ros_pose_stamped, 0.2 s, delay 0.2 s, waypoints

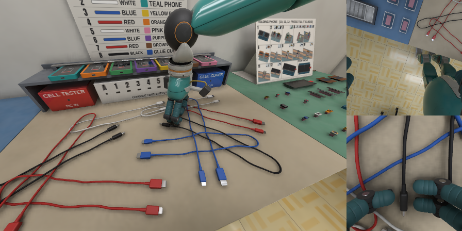R 422 -218 3, 0 -1 -100, -54 84 0, 20, tips 0 -19 130, 12 18 130, -12 18 130. L 346 331 490, 0 0 -100, 0 -100 0, 126, tips 0 75 145, 12 -74 147, -12 -74 147. Base. Head -32 39. Camera 181 -45 253, 66 -41 -63, -53 -85 0
right_pose: {position: {x: 0.4217, y: -0.2180, z: 0.0026}, orientation: {x: 0.282, y: -0.959, z: 0.002, w: 0.002}}
right_gripper: {position: 0.0197}
right_thumb: {thumb_x: 0.0000, thumb_y: -0.0193, thumb_z: 0.1298}
right_index: {index_x: 0.0115, index_y: 0.0176, index_z: 0.1301}
right_middle: {middle_x: -0.0115, middle_y: 0.0175, middle_z: 0.1301}
left_pose: {position: {x: 0.3460, y: 0.3306, z: 0.4903}, orientation: {x: -1.000, y: 0.000, z: 0.000, w: 0.001}}
left_gripper: {position: 0.1261}
left_thumb: {thumb_x: 0.0000, thumb_y: 0.0751, thumb_z: 0.1454}
left_index: {index_x: 0.0115, index_y: -0.0741, index_z: 0.1465}
left_middle: {middle_x: -0.0115, middle_y: -0.0741, middle_z: 0.1465}
base: {forward: 0.0000, left: 0.0000, turn_left: 0.000}
head: {pan: -0.560, tilt: 0.682}

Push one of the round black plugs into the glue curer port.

right_pose: {position: {x: 0.4219, y: -0.2176, z: 0.0011}, orientation: {x: 0.282, y: -0.959, z: 0.002, w: 0.002}}
right_thumb: {thumb_x: 0.0000, thumb_y: -0.0192, thumb_z: 0.1299}
right_index: {index_x: 0.0115, index_y: 0.0175, index_z: 0.1302}
right_middle: {middle_x: -0.0115, middle_y: 0.0175, middle_z: 0.1302}
left_pose: {position: {x: 0.3463, y: 0.3301, z: 0.4911}, orientation: {x: -1.000, y: 0.000, z: 0.000, w: 0.000}}
base: {forward: -0.0009, left: -0.0007, turn_left: 0.000}
